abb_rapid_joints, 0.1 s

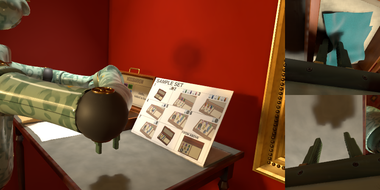R joints 96 66 -81 133 -129 116 -67, 394 -263 898, 0 0 -100, -100 -9 0, 50. L joints 90 34 -85 93 -149 94 128, 625 171 834, 38 3 -93, 92 9 38, 20. Torso joints 225. Base. Camera 86 -869 1200, 57 80 -19, 82 -57 5
T_ROB_R: MoveAbsJ [95.6,66.0,-80.5,133.1,-128.9,115.5,-66.6], vmax, fine, tool0;
T_ROB_R: g_MoveTo 50.4;
T_ROB_L: MoveAbsJ [89.7,34.4,-84.5,92.8,-149.4,93.6,127.7], vmax, fine, tool0;
T_ROB_L: g_MoveTo 19.6;
Set_torso [224.8];
Set_base [0.0,0.0,0.0];

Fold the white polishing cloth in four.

T_ROB_L: MoveAbsJ [89.9,34.5,-84.5,93.0,-149.3,93.9,127.7], vmax, fine, tool0;
Set_base [0.0,-0.1,0.0];
